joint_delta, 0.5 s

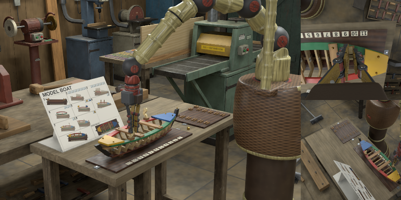R joints -60 43 28 64 -1 44 -121, 392 608 141, 1 0 -100, -2 100 0, 8. Torso joints 415. Camera -837 1945 828, 62 -73 -29, -77 -64 0

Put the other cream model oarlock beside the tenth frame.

R501499500501500500499514
